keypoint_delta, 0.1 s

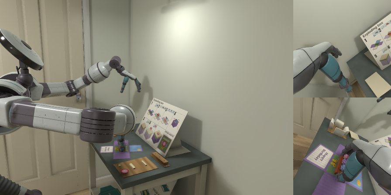R -145 574 1249, 0 100 2, -15 -2 99, 75, tips 21 10 153, 34 106 155, 9 105 154. L -121 302 1681, 0 100 0, -93 0 -36, 119, tips 22 14 152, 30 -130 154, 6 -130 154. Base. Camera 1400, 0 21 98, 100 -2 0

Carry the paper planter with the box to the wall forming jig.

R500500500497500517503501483t501513500i500496500m500497500 B500500500
